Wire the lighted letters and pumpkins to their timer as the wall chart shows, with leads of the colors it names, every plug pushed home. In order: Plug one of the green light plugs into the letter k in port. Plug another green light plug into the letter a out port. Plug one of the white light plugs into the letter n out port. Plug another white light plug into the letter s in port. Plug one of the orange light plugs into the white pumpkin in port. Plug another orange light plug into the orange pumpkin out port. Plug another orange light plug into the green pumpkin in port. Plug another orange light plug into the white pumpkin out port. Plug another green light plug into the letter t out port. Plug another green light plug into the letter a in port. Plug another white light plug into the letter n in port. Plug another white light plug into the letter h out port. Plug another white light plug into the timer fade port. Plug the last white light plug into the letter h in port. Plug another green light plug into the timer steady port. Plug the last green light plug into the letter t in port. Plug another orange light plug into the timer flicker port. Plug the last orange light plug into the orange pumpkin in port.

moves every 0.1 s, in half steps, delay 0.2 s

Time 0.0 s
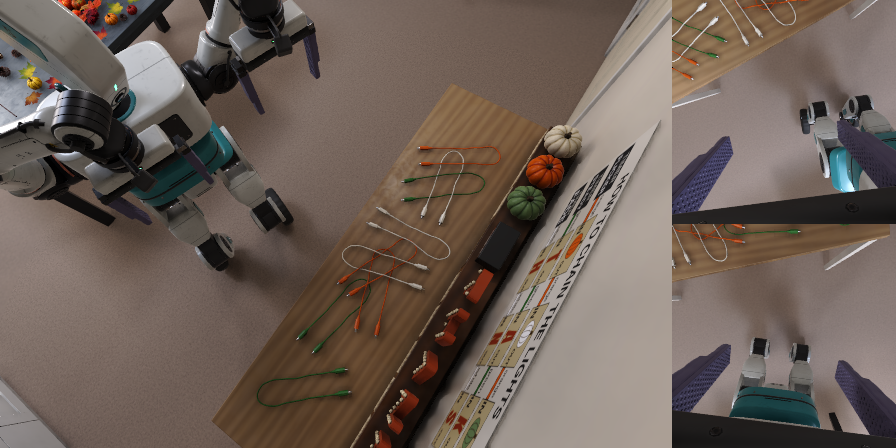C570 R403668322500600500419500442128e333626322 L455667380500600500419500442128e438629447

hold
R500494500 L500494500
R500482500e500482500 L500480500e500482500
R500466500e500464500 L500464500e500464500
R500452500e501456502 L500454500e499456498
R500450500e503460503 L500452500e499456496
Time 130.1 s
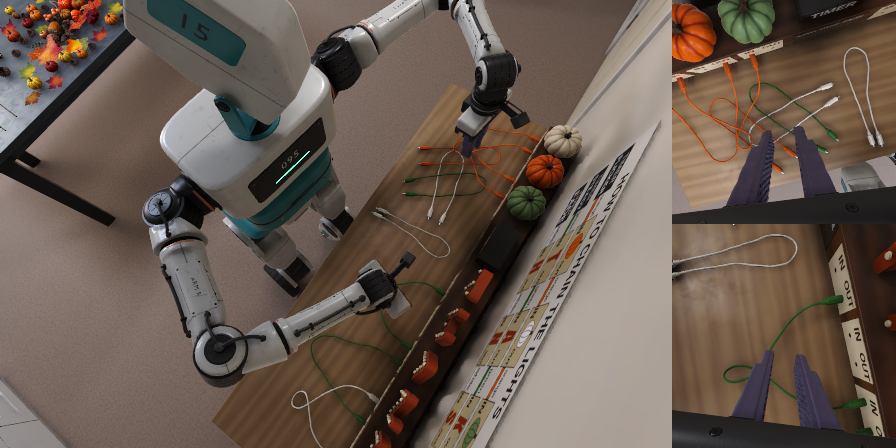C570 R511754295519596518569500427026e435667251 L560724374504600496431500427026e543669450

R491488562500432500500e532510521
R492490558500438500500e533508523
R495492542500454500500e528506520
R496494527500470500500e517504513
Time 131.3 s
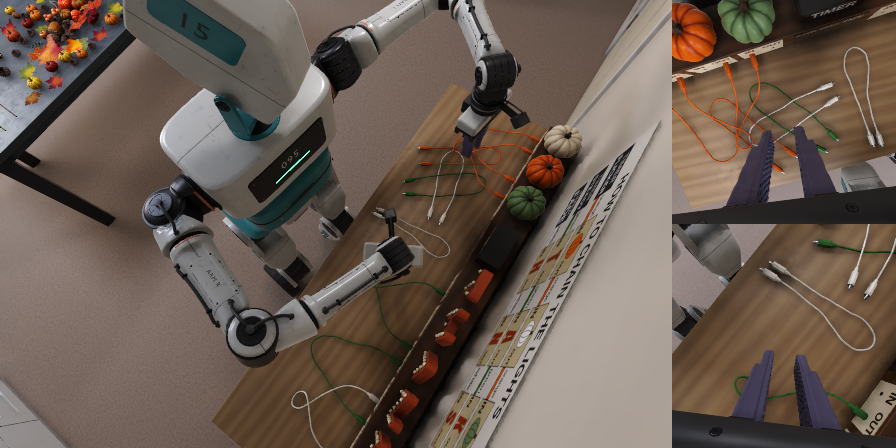C570 R509751315502596526600500491026e447670257 L560724375504600496432500427026e542669451

B500500547
R501500502 L499500503 B500500539
B500500523
R499500498 L499500498
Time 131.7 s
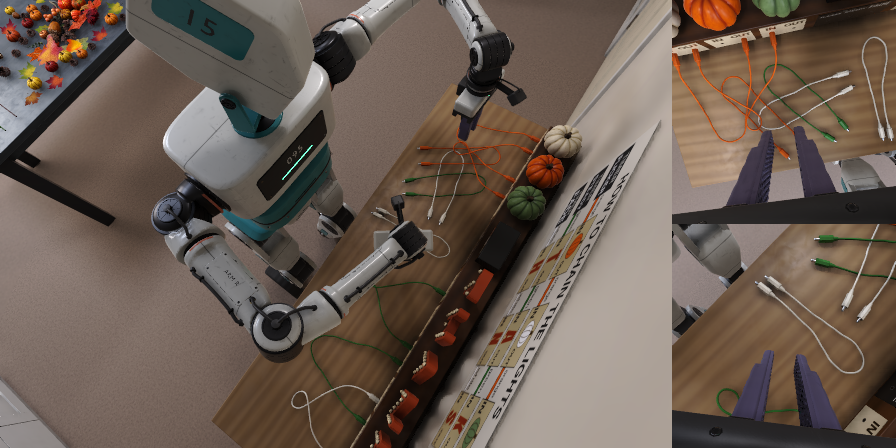C570 R516751325499596526600500503026e461670261 L558724391505600496441500419026e530669465

L501500496
R499500498
hold
hold
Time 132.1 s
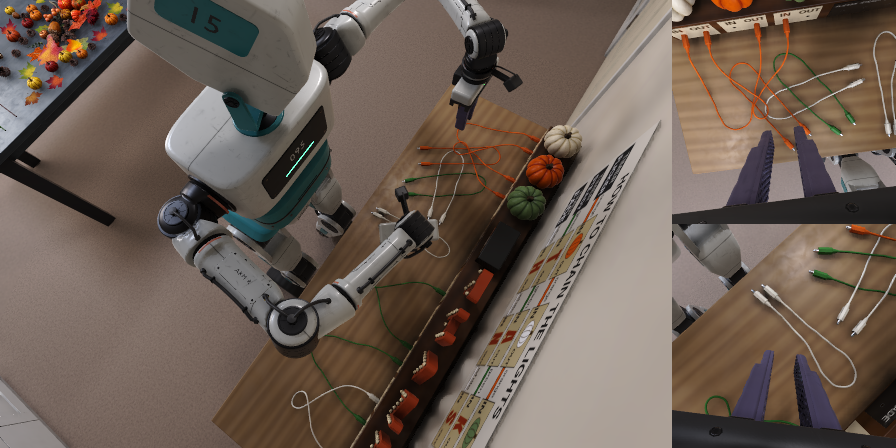C570 R517751327498596526600500506026e462670261 L558724394505600496443500418026e529669466

R494504508500490500500
R487512519500476500500
R479518537500456500500
R469524553500438500500
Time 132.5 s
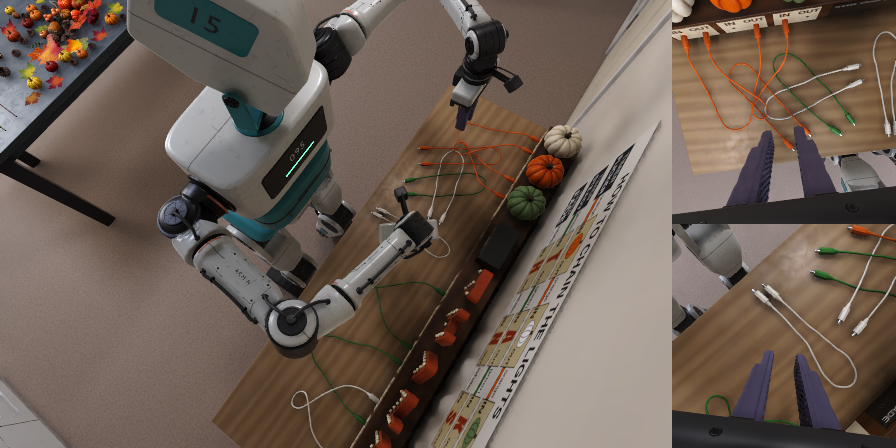C570 R516751328497596526599500511026e463671262 L558724394505600496443500418026e530669466

R465526560500428500500e535518547
R464526561499426498500e538516555
R465530558499428498500e537518559
R467534553500432500500
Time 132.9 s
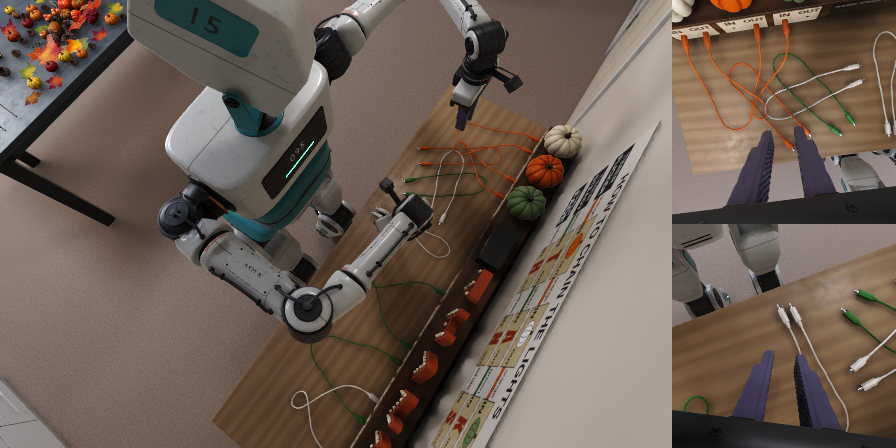C570 R510756338487596523587500550026e469675269 L558724394505600496443500418026e530669466

R475532540500450500500
R486524526500470500500
R493514511500486500500
hold
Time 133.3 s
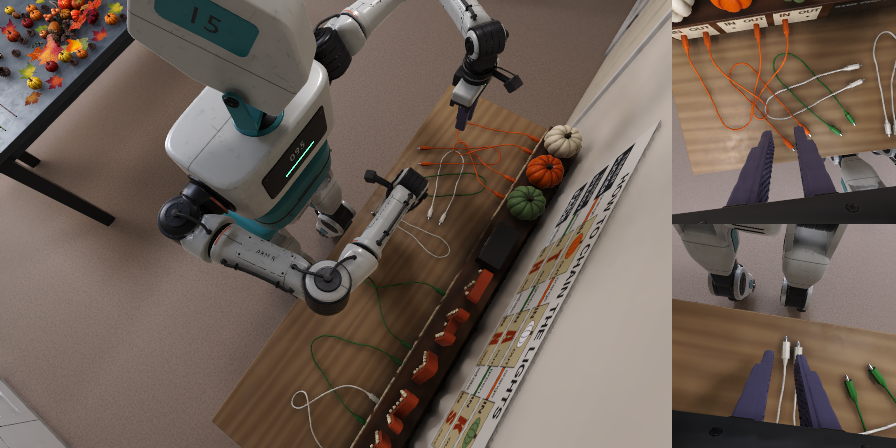C570 R503763350478597513551500586026e476680282 L558724394505600496443500418026e530669466

R500500500
hold
R498502501500500500494
R491508505
R479518511
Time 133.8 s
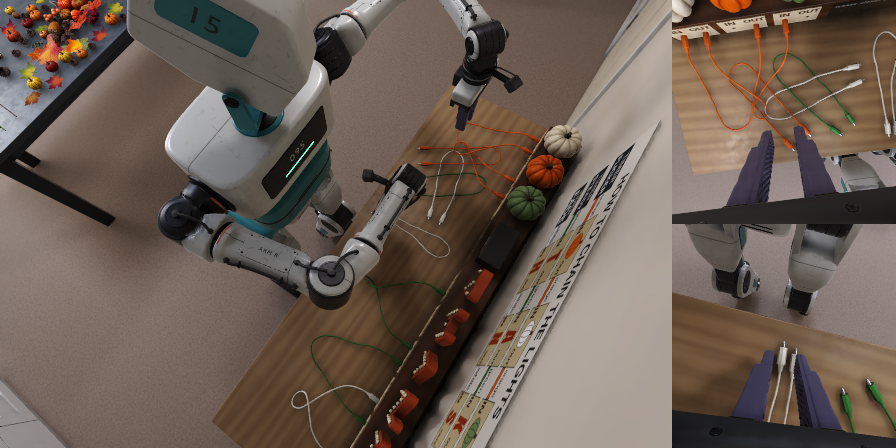C570 R502765351477597512548500588026e477681283 L558724394505600496443500418026e529669466

R466534518501502497500
R460546520
R473548513e499522504
R493542504e501518508
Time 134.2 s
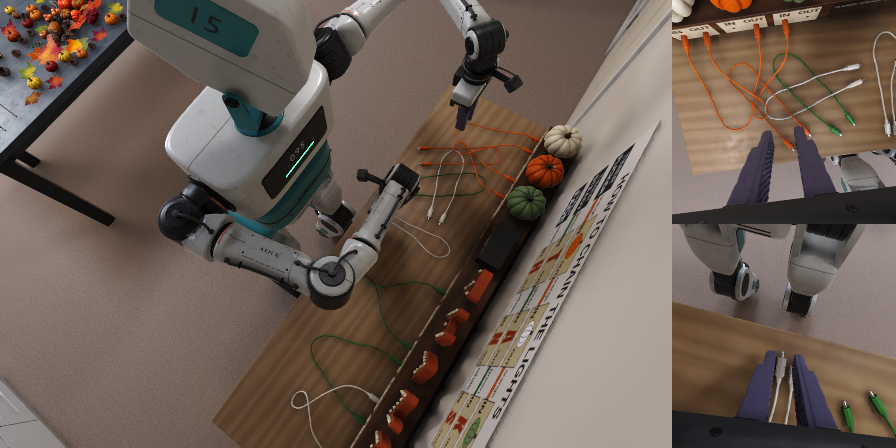C570 R498769353478597512548500588020e476683283 L558724394505600496443500418026e529669466

R513524494e503510508
R523508488
R528500484
R528500484
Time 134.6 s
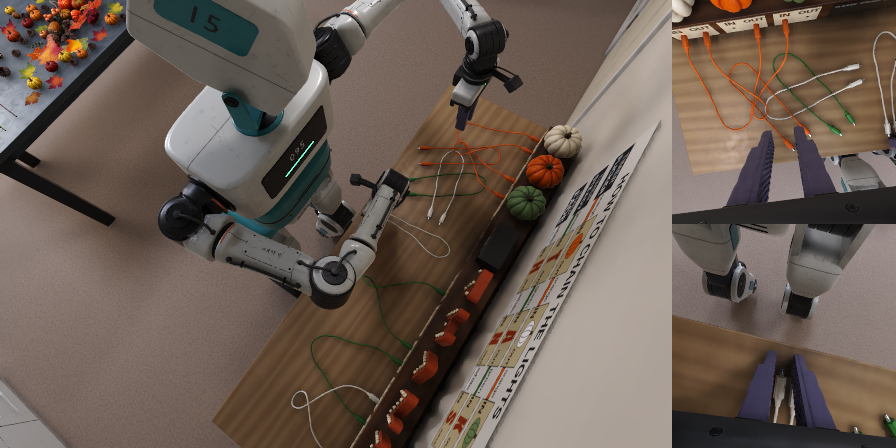C570 R496777355478597513549499587020e477687284 L558724394505600496443500418026e529669466

R525500485
R521500489
R513500494
hold
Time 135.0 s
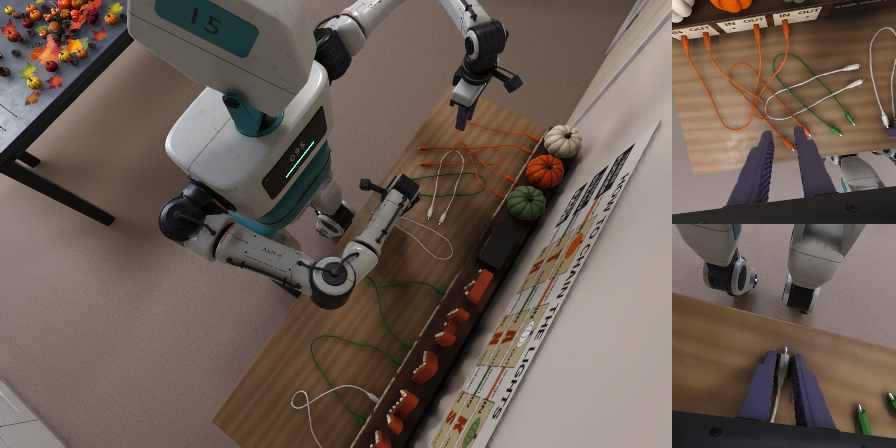C570 R502777351478597513549499587020e476687284 L558724394505600496443500418026e530669466

hold
R500500500500500500480
hold
hold
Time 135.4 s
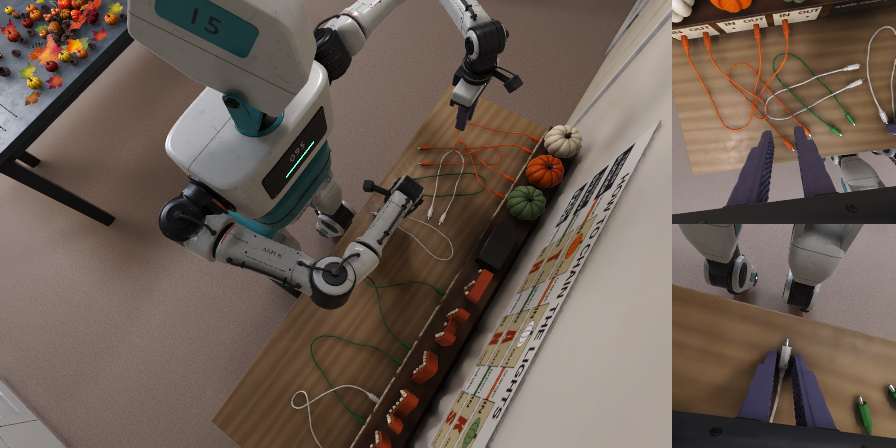C570 R503777350478597513549499587020e476688284 L558724394505600496443500418026e530669466

hold
hold
hold
hold
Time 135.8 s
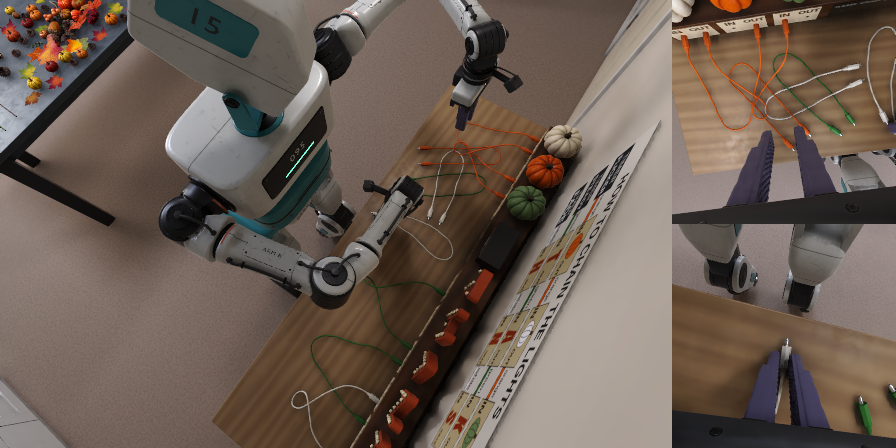C570 R503777350478597513549499587012e476688284 L558724394505600496443500418026e530669466

hold
hold
R500482500
R499460498500504500500
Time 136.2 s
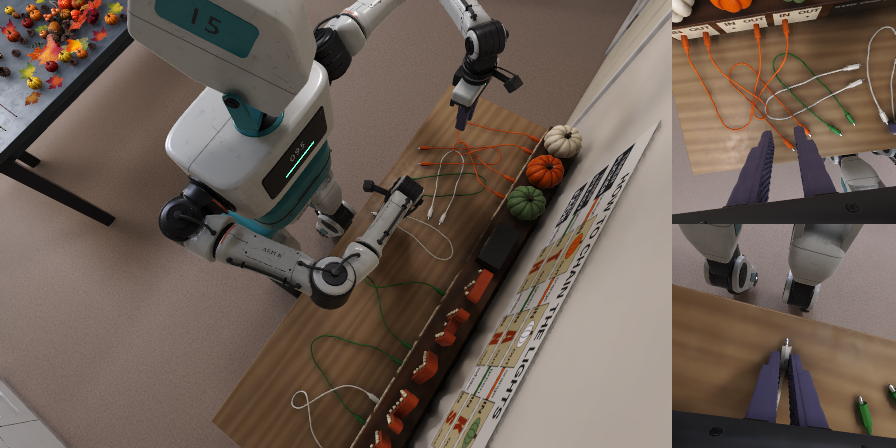C570 R503777350478597513549499587012e476688284 L558724394505600496443500418026e530669466

R497428484500514500500
R494404468500526500500e481438449
R492390458501536502500e469426439
R492386452501542502500e459430436
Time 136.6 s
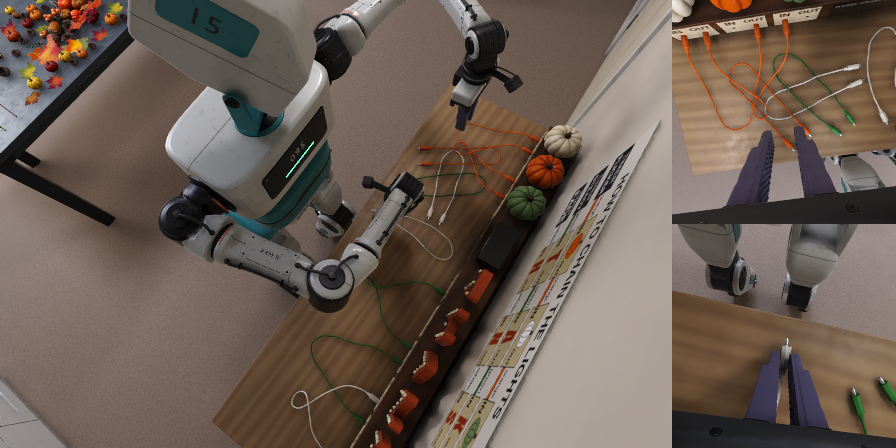C570 R503766348480597515555499583012e474679277 L558724394505600496443500418026e529669466

R492386450499546503500e451436436
R490388446499548504500e447436444
R487396443501552504500e436440441
R485406437501556502500e428444444
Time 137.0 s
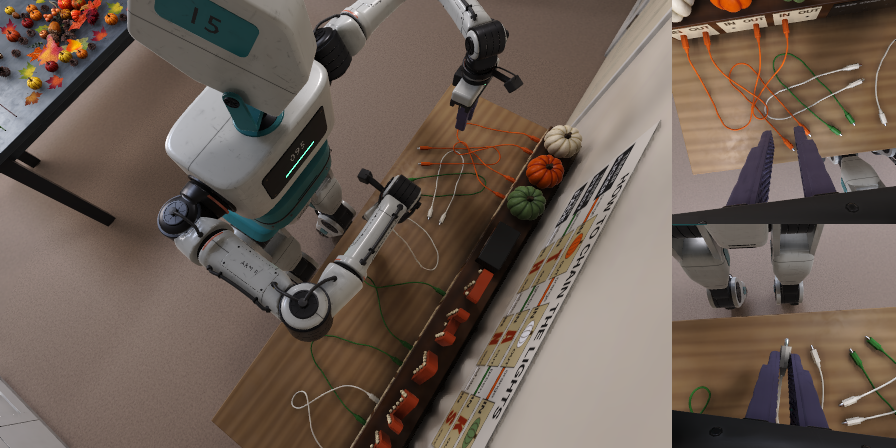C570 R501741338486597521579499561012e463663263 L558724394505600496443500418026e529669466

R484422434501562502500
R483442430501568502500
R480464427501570502500
R477480425501572502500e410480459
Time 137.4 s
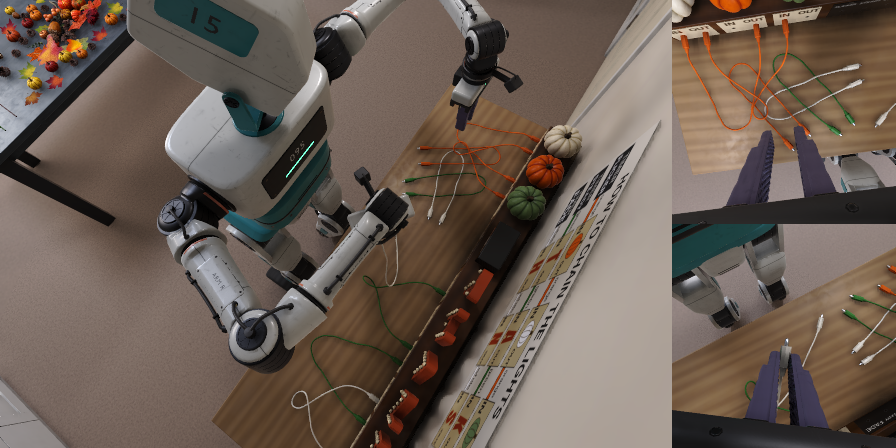C570 R498723326494597525596499526012e450655254 L558724394505600496443500418026e529669466

R477492425499572503500e413484466
R480498427499572503500e415490472
R480502427501572502500
R477500425500572500500
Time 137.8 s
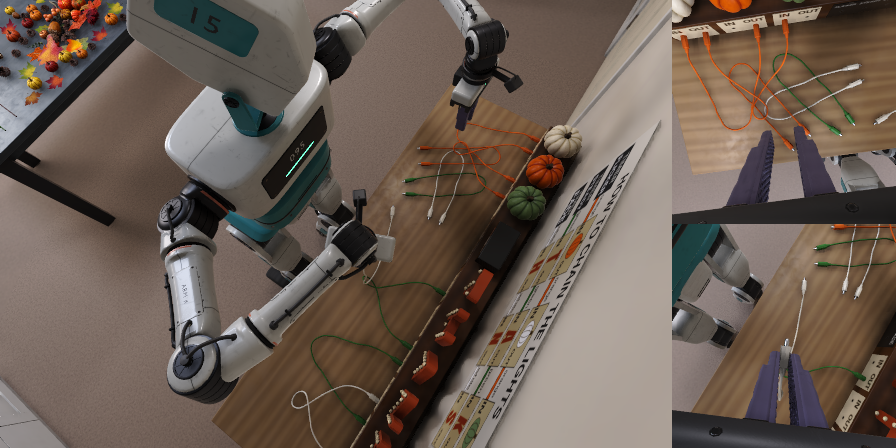C570 R492718307510596525594499466012e425651243 L558724394505600496443500418026e529669466

R477500425498572501500
R478502427499572503500
R480508427501572502500e440504497
R483516424500572500500
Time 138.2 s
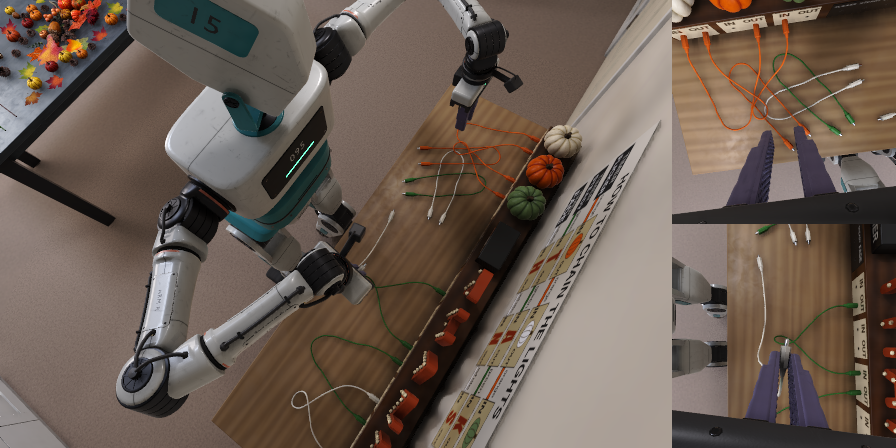C570 R487718291521596516562500421012e408653239 L558724394505600496443500418026e529669466

R485532423498570501500
R488548422499568503500
R497568423501564502500
R502584425500560500500e496524495
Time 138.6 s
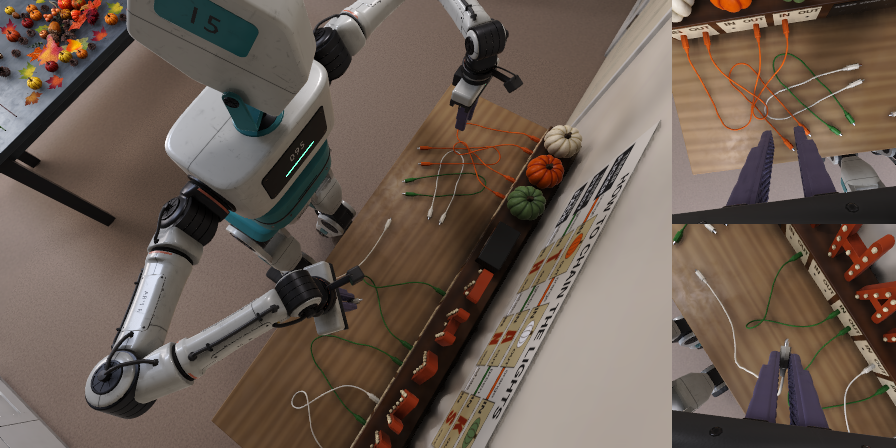C570 R483723275526596503512500401012e398656239 L558724394505600496443500418026e529669466

R506596430500554500500
R510602435497550499500
R515604438497544499500
R520602440500538500500
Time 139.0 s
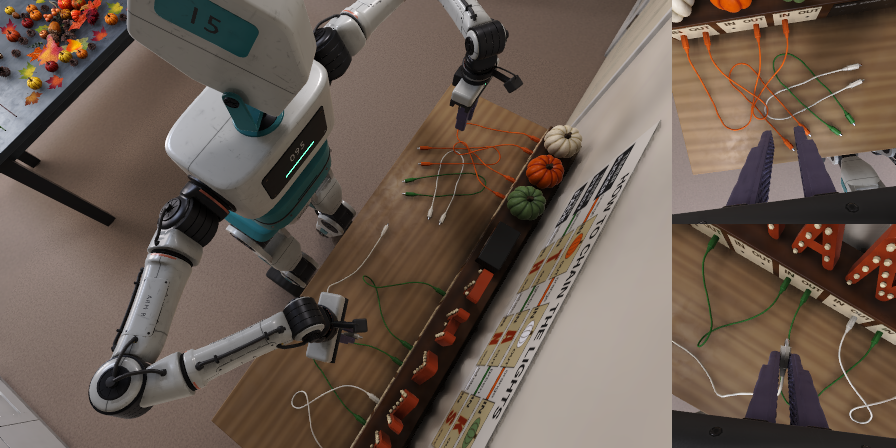C570 R483739260525597494473501404012e398661238 L558724394505600496443500418026e529669466

R528596446500528500500e549526496
R535584454499518498500e552524499
R534560470499510498500
R526538483
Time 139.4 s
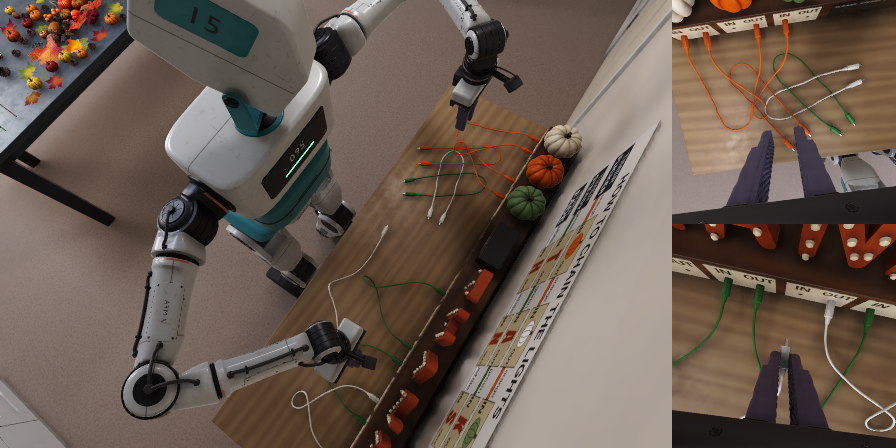C570 R488764246521597486445500416012e409669236 L558724394505600496443500418026e529669466

R516518492
hold
hold
hold
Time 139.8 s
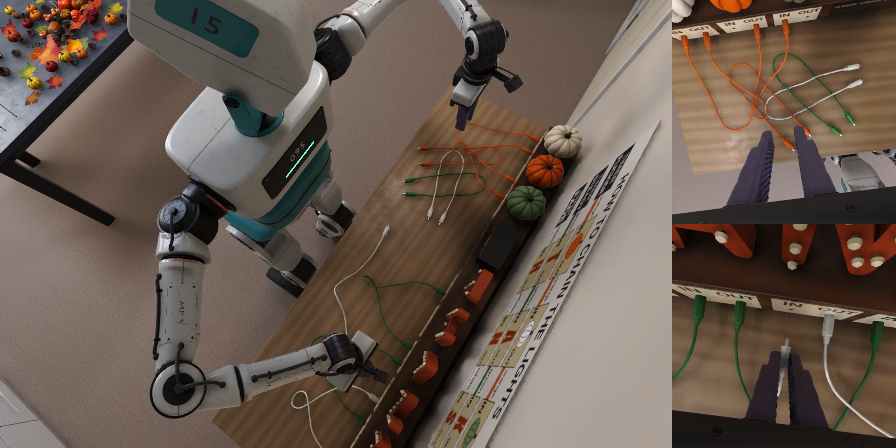C570 R493772242521597486443500418012e413672236 L558724394505600496443500418026e530669466

hold
hold
R511500490
R525500481498500501500
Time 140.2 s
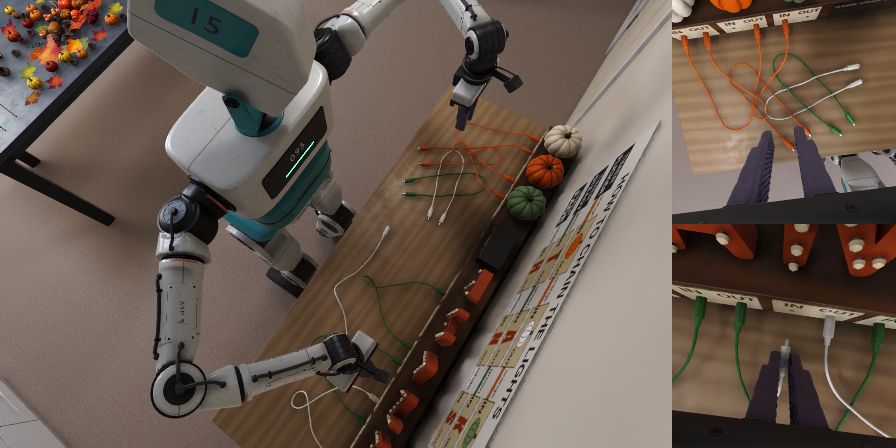C570 R493771242522597486443501418012e413672236 L558724394505600496443500418026e530669466

R531500479
R531500479
R528498482499498498500
R521498487
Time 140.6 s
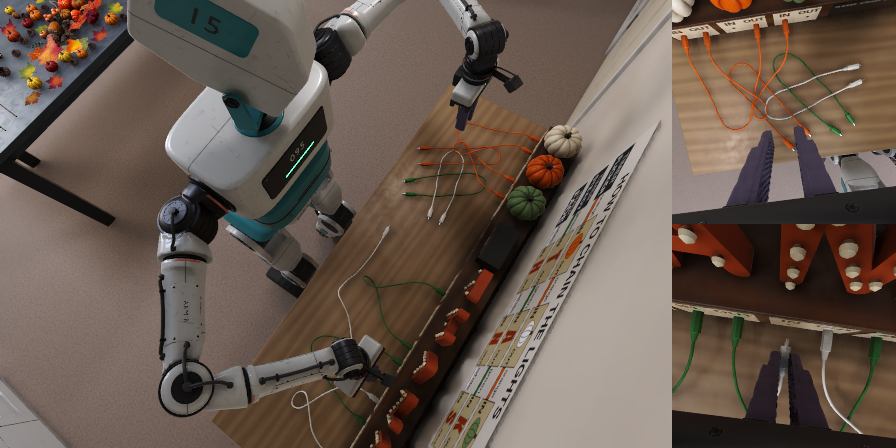C570 R497771239521597485443500418012e417672237 L558724394505600496443500418026e530669466

R514498491
hold
hold
hold
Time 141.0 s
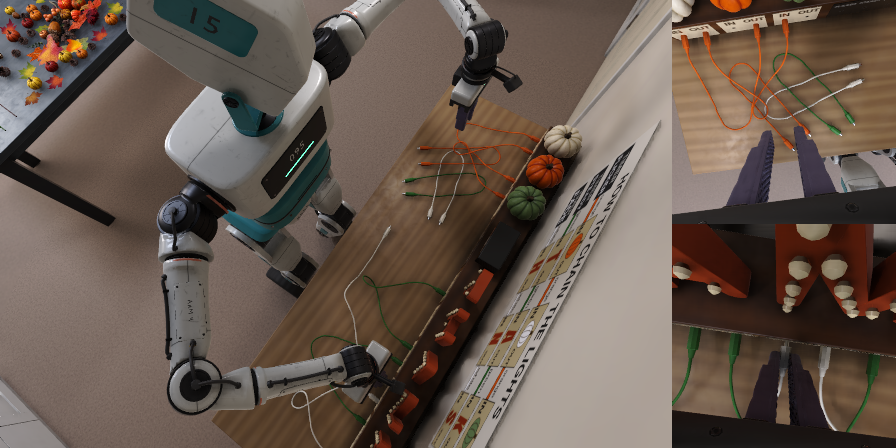C570 R501771237521597486443500418012e420673237 L557724394505600496443500418026e530669466

hold
hold
R518496490500500500500
R524494483503500501500e523496505
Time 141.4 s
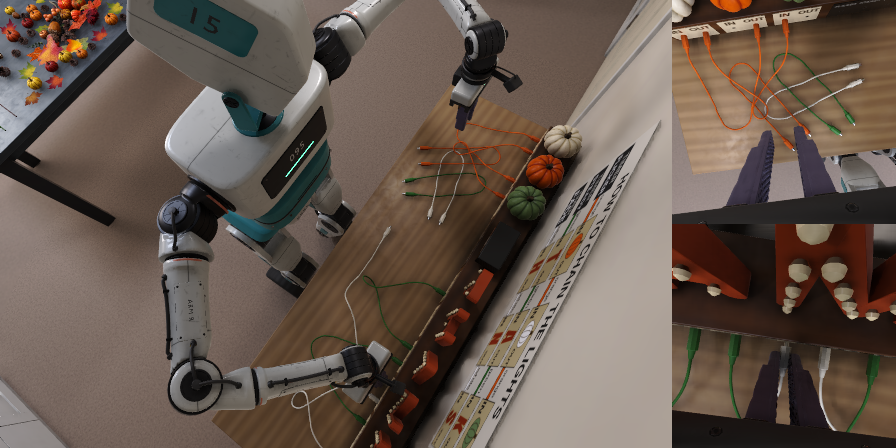C570 R501771237521597485443500418012e420673237 L557724394505600496443500418026e530669466

R526496483499500496500
R519498487495500491500
R517498488492500488500
R517498488491500486500
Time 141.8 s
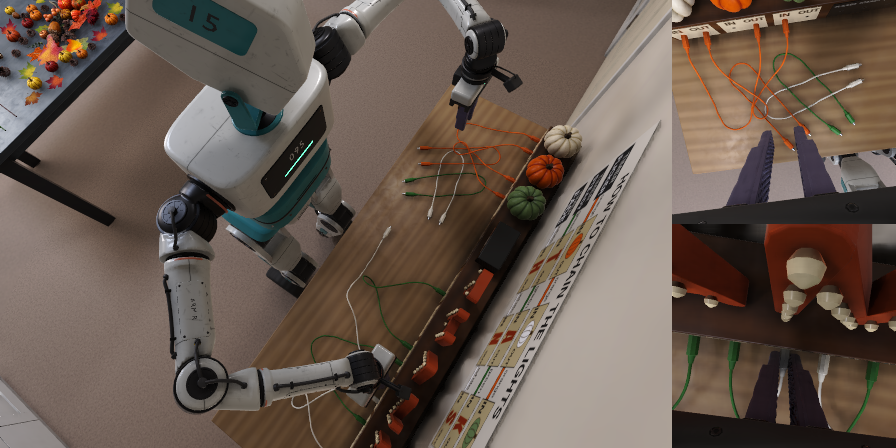C570 R502771236518598488443500418012e423672238 L557724394505600496443500418026e529668466

R517500488491500486500
R515500489494500487500
R507500496499500496500
R498498501504500505500
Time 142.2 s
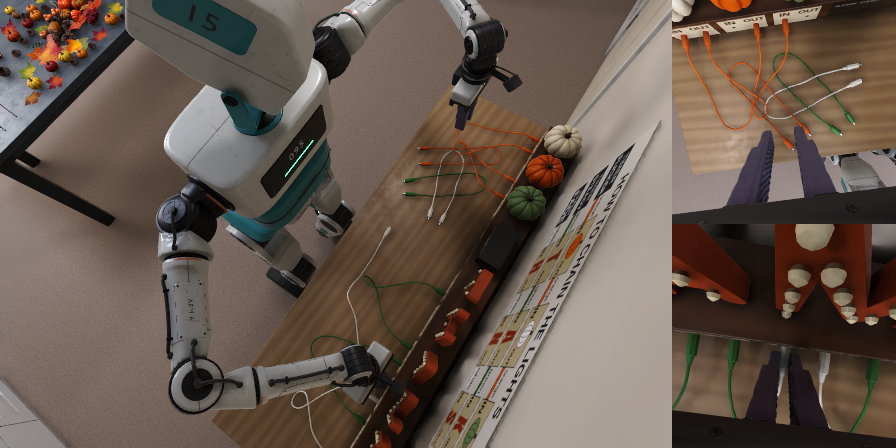C570 R502772236523596483443500418012e420672237 L557724394505600496443500418026e529669466

R497498503
R497498503501500502500
hold
hold
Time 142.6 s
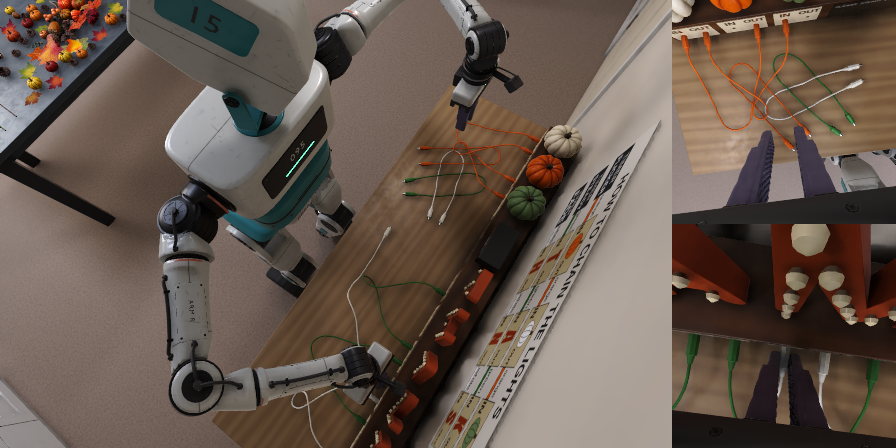C570 R502772236522596485443500418012e420672237 L558724394505600496443500418026e529669466

R497498503500500500515
hold
hold
R498498501
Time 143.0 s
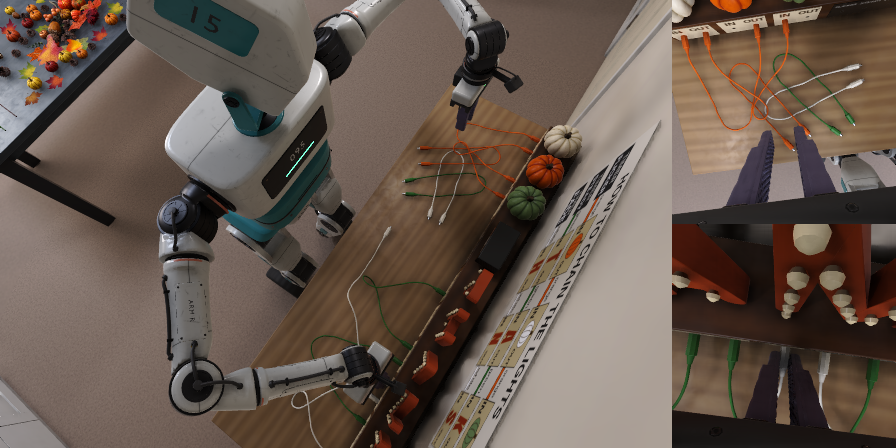C570 R502772236522596485443500418022e420672237 L558724394505600496443500418026e529669466

hold
hold
hold
R495484504
R492466509500498500500
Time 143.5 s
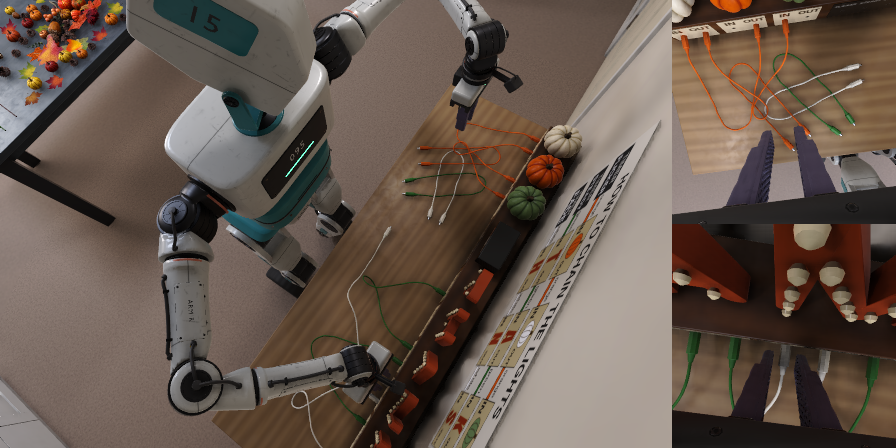C570 R501771236522596485443500418027e420672237 L558724394505600496443500418026e529669466

R493452528500490500500e483472499
R494450553501478502500e490472501
R498464581501464502500e499478503
R505480604500452500500e512486504
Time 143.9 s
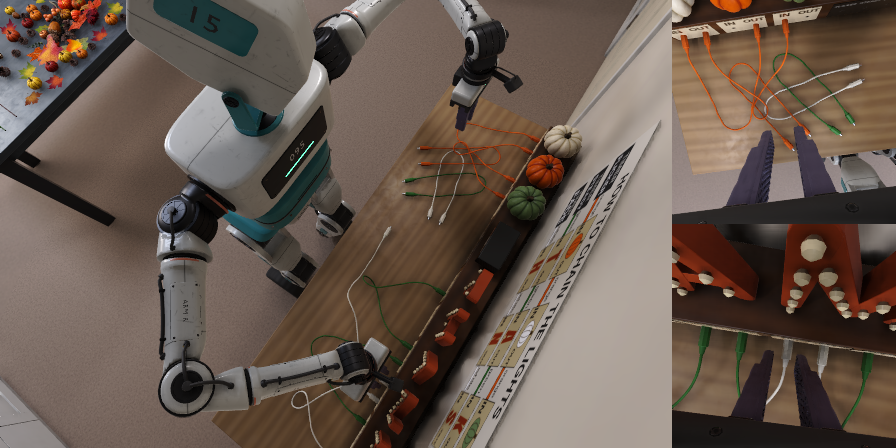C570 R500765239523596485446500416027e417669237 L558724394505600496443500418026e529669466

R509490615500448500500e525488506
R511492621503446501500
R509496621503444501500
R507500620501444502500
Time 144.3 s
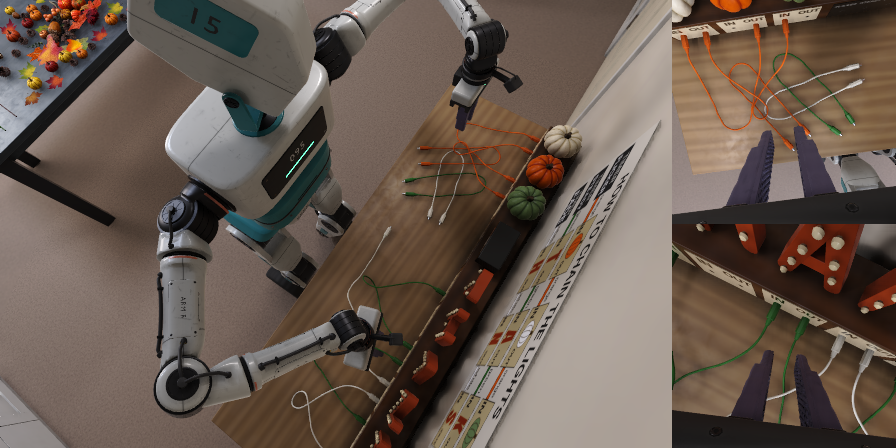C570 R501759260526596493476499403027e420665238 L558724394505600496443500418026e530669466

R509500620500446500500e560496520
R511500619502446499500e563494525
R509500620503446501500e567498530
R509504620503446501500e571506535
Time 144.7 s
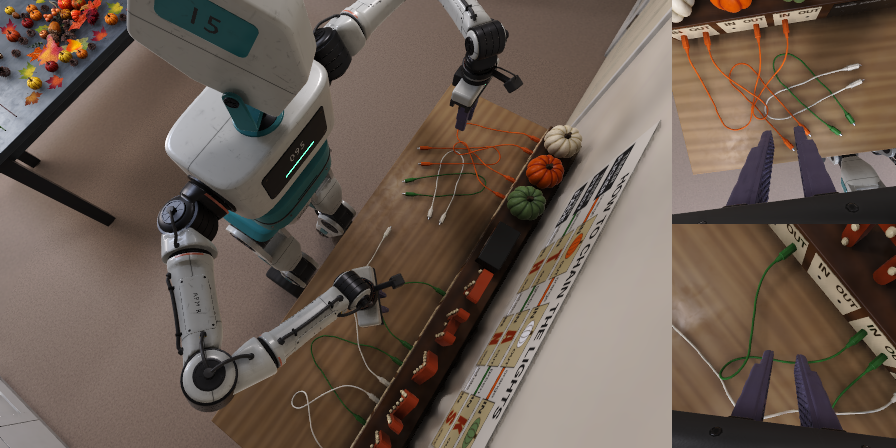C570 R504759290525597506523499403027e435664243 L558724394505600496443500418026e530669466

R510510617500444500500e576510544
R510514617500446500500e576514550
R509520613502448499500e570522552
R507522603502452499500e565526556
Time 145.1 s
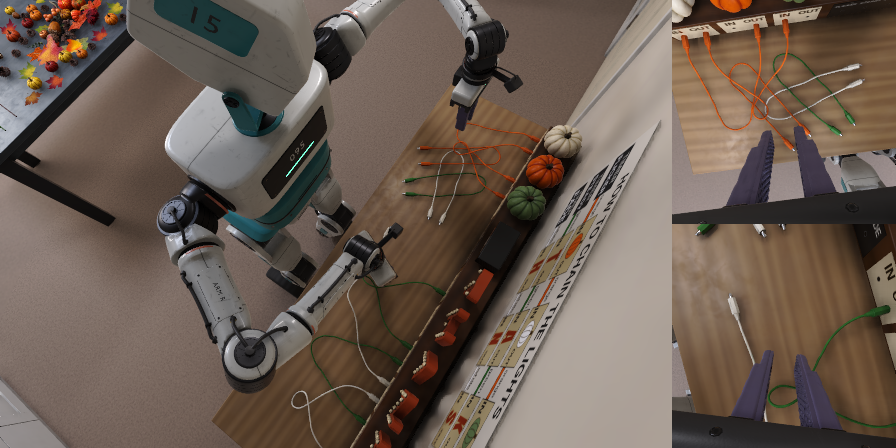C570 R506760316520597515561500421027e452666253 L558724394505600497443500418026e530669466

R505518577502466499500e546520543
R503514547502480499500e526510527
R501506521502490499500e510504511
Re500502500
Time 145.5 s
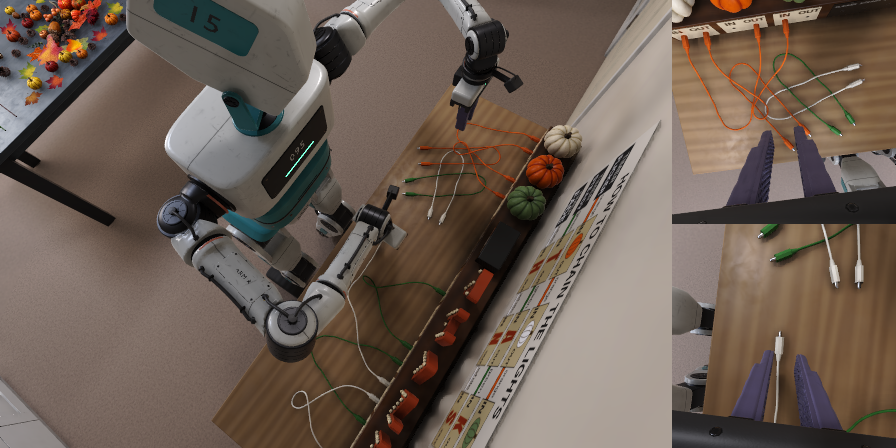C570 R508764336514597521582501443027e463670262 L558724394505600496443500418026e529669466

R502500499
hold
R502502499
R499512498
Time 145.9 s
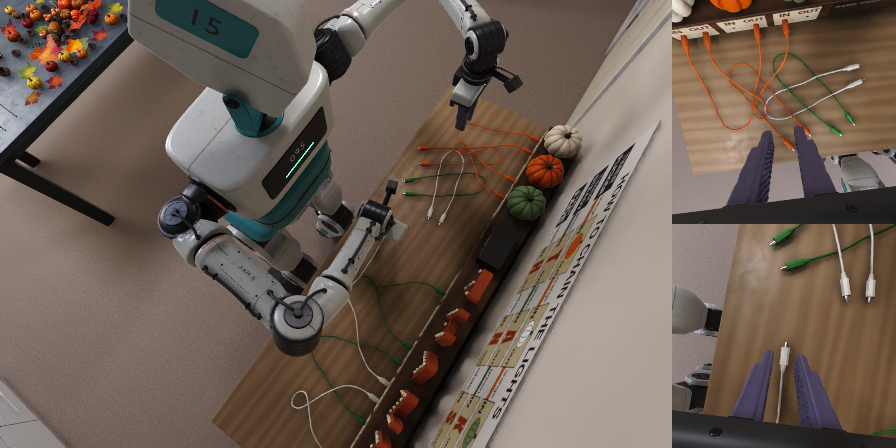C570 R508765337514597522584501445027e464670263 L558724394505600496443500418026e530669466

R501526497497500499500
R502542499497498499500
R502552499
R502544499
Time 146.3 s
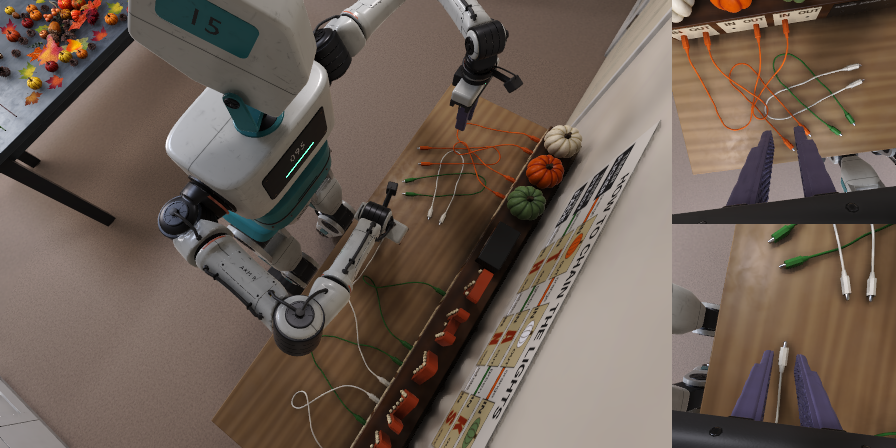C570 R508769337514597521584500446027e465674263 L558724394505600496443500418026e530669466

R500532500
R500516500
hold
hold
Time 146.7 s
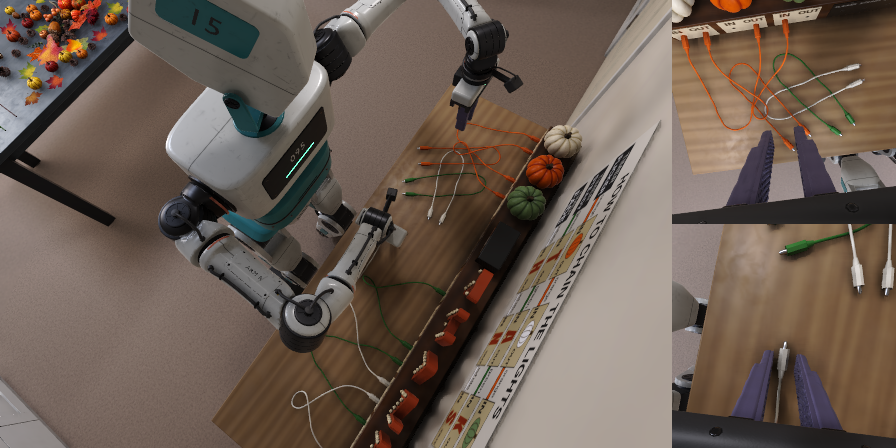C570 R508778337514597521584500446027e466679264 L558724394505600496443500418026e530669466

hold
R500500500500500500474
hold
hold
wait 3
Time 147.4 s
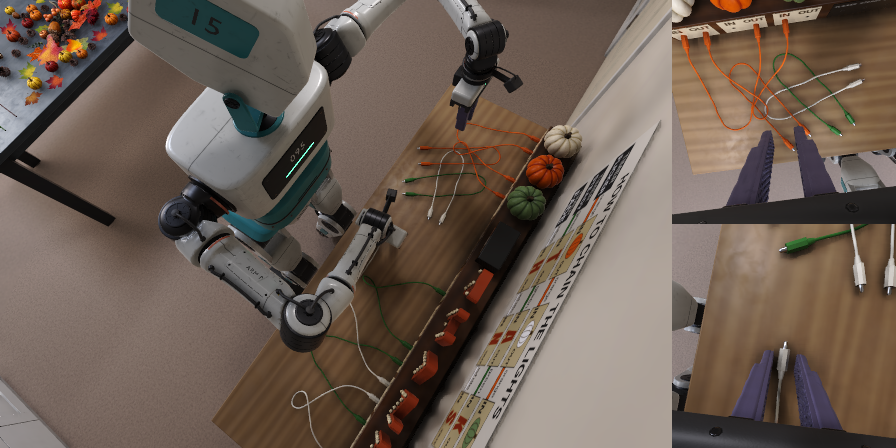C570 R509778337514597521584500446013e466679264 L558724394505600496443500418026e530669466

hold
hold
R500482500
R501462496500504500500
R501442478500518500500e483456480
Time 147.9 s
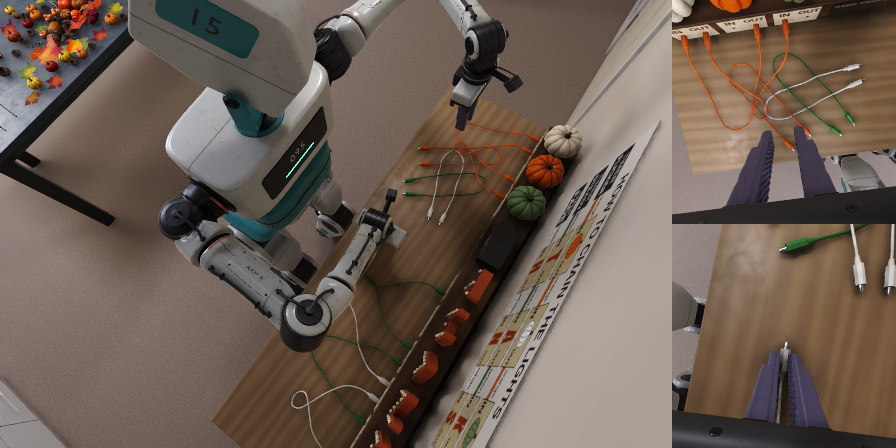C570 R508777337514597521584500446012e465678264 L558724394505600496443500418026e530669466

R501434460500534500500e471446470
R502440438500550500500
R502454425501564502500
R504468418500570500500
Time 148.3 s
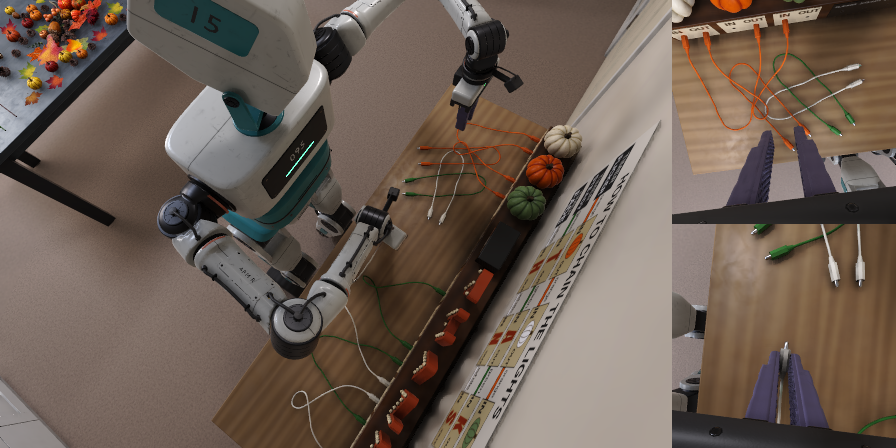C570 R509765331518597519573499431012e459668258 L558724394505600496443500418026e529669466

R504484417498570501500
R505494414500570500500e467486477
R505498414500570500500
R505500416500570500500
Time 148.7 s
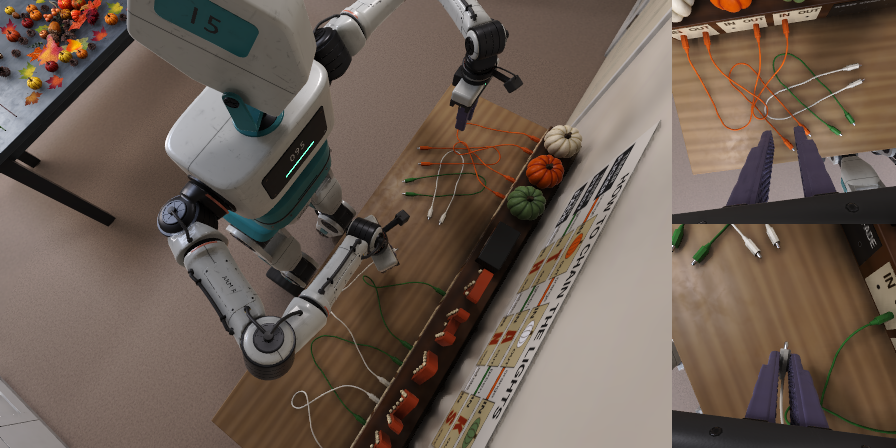C570 R509759313525597507528500404012e450664251 L558724394505600496443500418026e529669466

R504504417500572500500
R505508414498572501500
R507516415498568501500e491506492
R521536425500552500500e501518497
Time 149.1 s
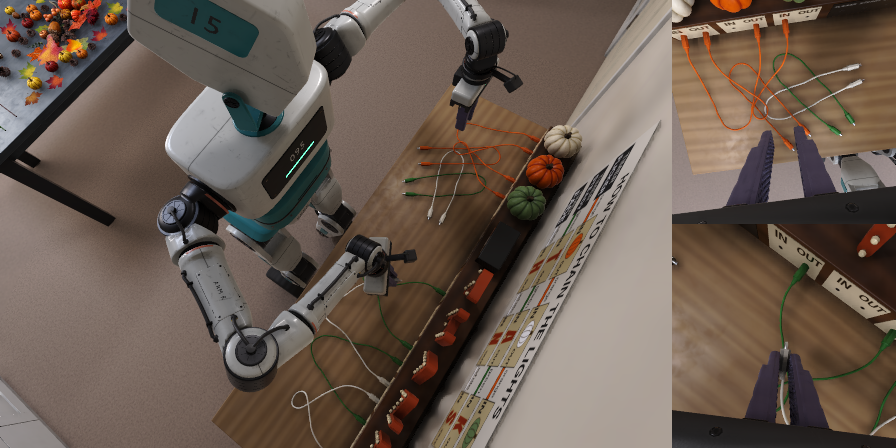C570 R510759294525596493475500403012e445665248 L558724394505600496443500418026e529669466

R535554440500534500500e514532504
R533550459500516500500
R526534477
R514518491
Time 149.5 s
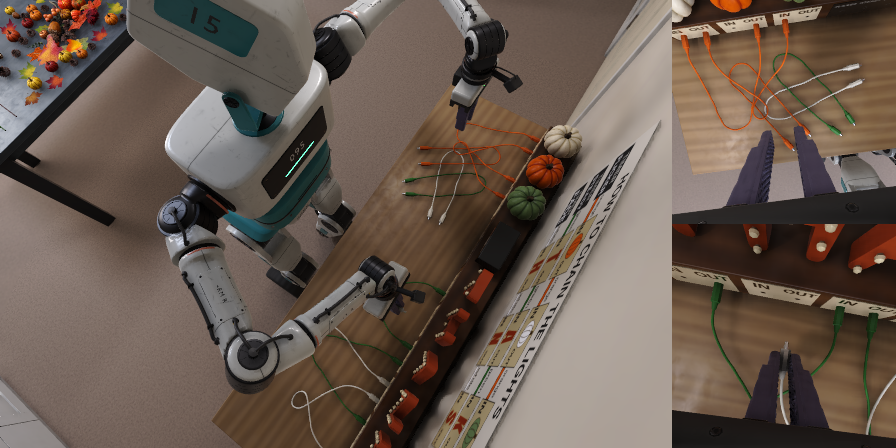C570 R514766280521597486444500417012e446669248 L558724394505600496443500418026e529669466

hold
hold
hold
R514500491
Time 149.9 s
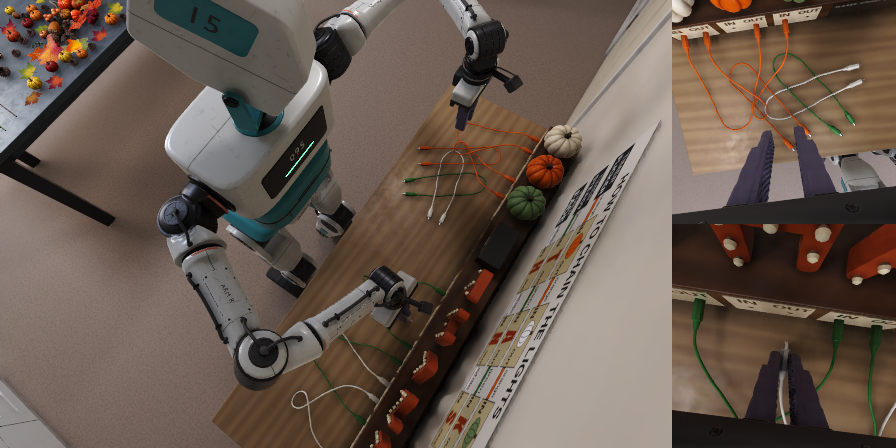C570 R517771276521597485443500418012e448672248 L558724394505600496443500418026e529669466

R528502482
R532504481
R530502482
R526500483
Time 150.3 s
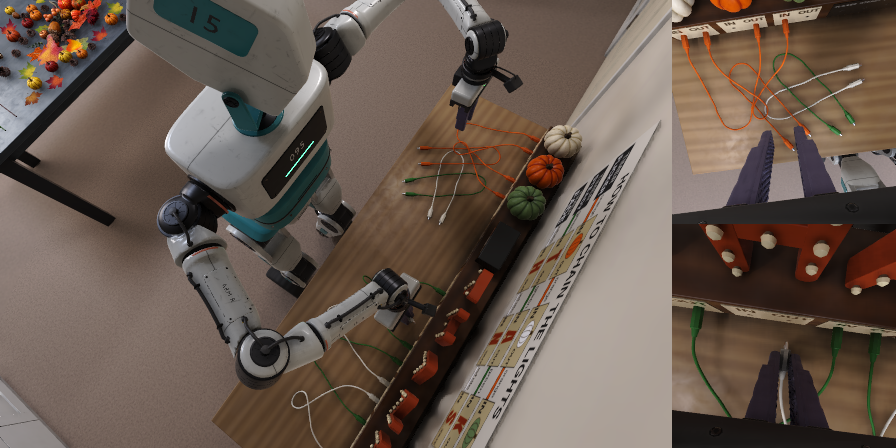C570 R521771274521597485443500418012e449674249 L558724394505600496443500418026e529669466

R521500487
R514498491
hold
hold
